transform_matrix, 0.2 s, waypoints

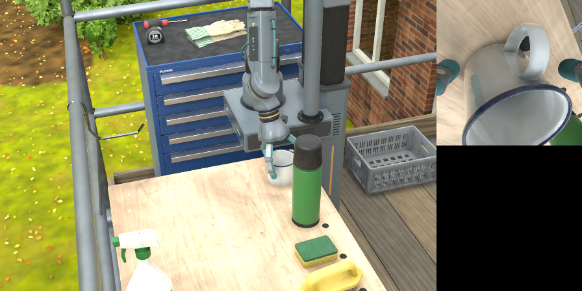R 132 425 48, -12 32 -94, -34 88 34, 104, tips 0 -60 146, 52 30 147, -52 30 147. Camera 588 1785 1120, -16 -81 -57, -97 23 -6
matrix: -0.933 -0.339 -0.124 0.132 -0.361 0.877 0.317 0.425 0.002 0.341 -0.940 0.048; gripper: 0.104; thumb: 0.000 -0.060 0.146; index: 0.052 0.030 0.147; middle: -0.052 0.030 0.147

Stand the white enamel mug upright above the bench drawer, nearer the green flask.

matrix: -0.933 -0.339 -0.124 0.132 -0.361 0.877 0.317 0.424 0.002 0.341 -0.940 0.054; gripper: 0.110; thumb: 0.000 -0.063 0.146; index: 0.054 0.032 0.147; middle: -0.055 0.031 0.147
